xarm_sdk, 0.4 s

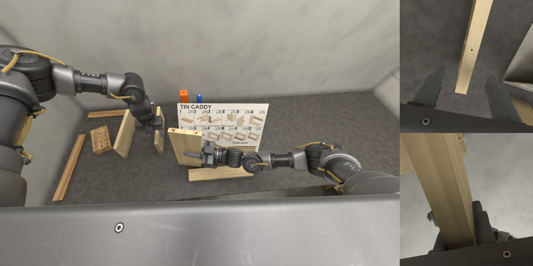R 395 46 167, 17 98 1, -98 17 0, 18. L 497 206 146, 0 0 -100, 7 -100 0, 54. Base. Camera 118 -3 764, 53 -2 -85, -3 -100 0
right.set_servo_cartesian([394.6, 46.5, 167.3, 1.3, 89.4, 81.2])
right.set_gripper_position(138)
left.set_servo_cartesian([496.8, 205.6, 145.9, -179.8, -0.1, 3.8])
left.set_gripper_position(417)
base.move(0.0, 0.0, 0.0)

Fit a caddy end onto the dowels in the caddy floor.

right.set_servo_cartesian([394.4, 47.3, 165.4, 50.8, 89.7, 130.9])
right.set_gripper_position(2)
left.set_servo_cartesian([495.6, 206.7, 87.8, -179.9, -0.1, 3.8])
base.move(-0.1, 0.0, 0.0)
